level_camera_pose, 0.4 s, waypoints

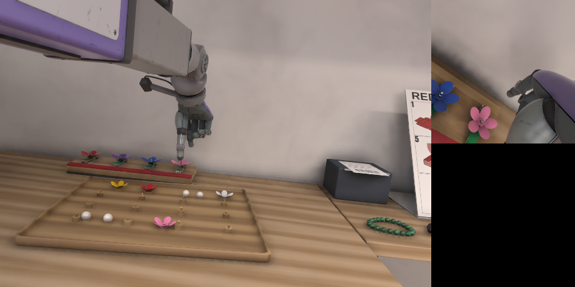R -56 147 794, 1 100 5, 14 -5 99, 65, tips 15 -10 122, 15 104 118, 6 37 88, -8 31 78, -18 32 70. Base. Camera 225, 1 16 99, 100 -9 0
R486537449501600505514495599065t500500500i500500500m500500500r500500500l500500500 B500500500

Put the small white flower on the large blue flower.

R489536444501600504521496598046t500514500i500487503m500500499
